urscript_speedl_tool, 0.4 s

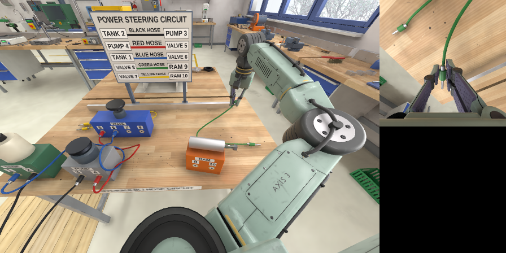R 224 347 535, 4 100 6, -85 0 53, 14. Base. Head -16 44. Camera 499, 0 69 72, 100 0 0

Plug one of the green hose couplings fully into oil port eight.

speedl(in_tool([0.105, 0.147, 0.018, -0.09, 0.01, -1.35]), a=5)
rq_move(239)
set_base([0.000, 0.000, 0.000])
set_head([0.00, 0.00])
